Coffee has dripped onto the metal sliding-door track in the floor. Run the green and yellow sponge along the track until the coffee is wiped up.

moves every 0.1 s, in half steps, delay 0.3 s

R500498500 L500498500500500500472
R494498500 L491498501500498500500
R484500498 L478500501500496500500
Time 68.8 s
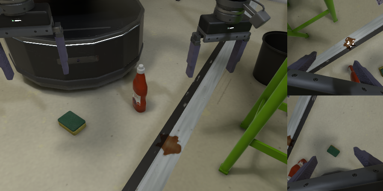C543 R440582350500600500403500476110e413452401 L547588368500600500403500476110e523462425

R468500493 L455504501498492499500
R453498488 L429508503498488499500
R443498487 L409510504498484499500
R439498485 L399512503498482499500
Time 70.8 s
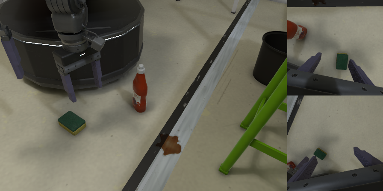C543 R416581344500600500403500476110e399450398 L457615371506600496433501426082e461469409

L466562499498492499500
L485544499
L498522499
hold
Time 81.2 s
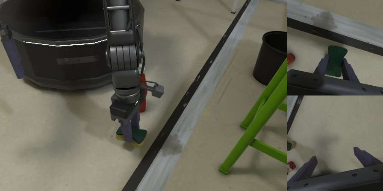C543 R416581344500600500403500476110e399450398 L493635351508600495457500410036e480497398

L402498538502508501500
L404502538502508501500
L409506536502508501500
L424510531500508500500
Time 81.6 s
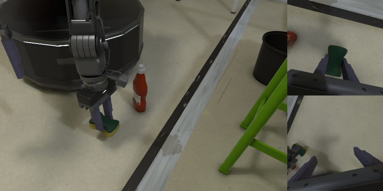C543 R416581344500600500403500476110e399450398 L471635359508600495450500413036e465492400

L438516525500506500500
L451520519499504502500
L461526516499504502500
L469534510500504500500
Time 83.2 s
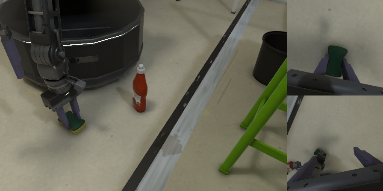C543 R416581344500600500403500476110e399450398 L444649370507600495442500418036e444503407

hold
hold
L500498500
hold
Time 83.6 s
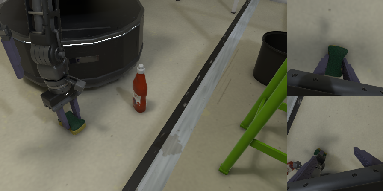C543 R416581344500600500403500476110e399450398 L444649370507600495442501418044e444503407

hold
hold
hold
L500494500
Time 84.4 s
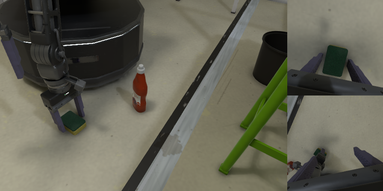C543 R416581344500600500403500476110e399450398 L444648370507600495442500418073e444503407

L497416503e505426510
L497414503e505426515
L497422501
L500440500
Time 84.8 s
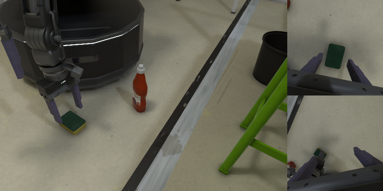C543 R416581344500600500403500476110e399450398 L443635370507600495442500418073e444492408

L500462500
L500480500
L502492501
hold
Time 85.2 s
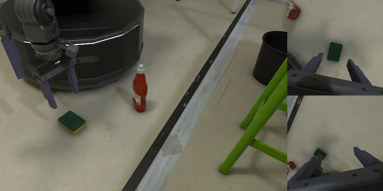C543 R416581344500600500403500476110e399450398 L443620370507600495442500418073e445478411

hold
L500498500
hold
hold
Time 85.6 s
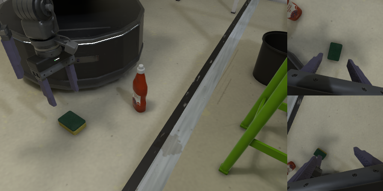C543 R416581344500600500403500476110e399450398 L443619370507600495442500418073e445476412

hold
hold
hold
hold
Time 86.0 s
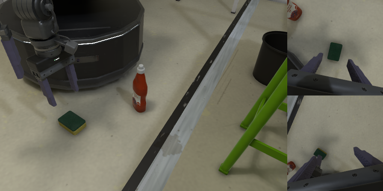C543 R416581344500600500403500476110e399450398 L443618370507600495442500418073e445476412

hold
hold
hold
hold
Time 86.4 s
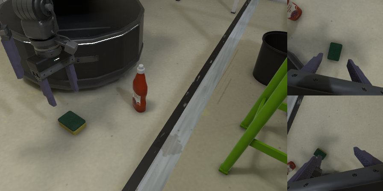C543 R416581344500600500403500476110e399450398 L443618370507600495442500418073e445476412

hold
hold
hold
hold
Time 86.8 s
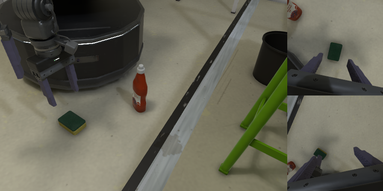C543 R416581344500600500403500476110e399450398 L443618370507600495442500418073e445476412

done
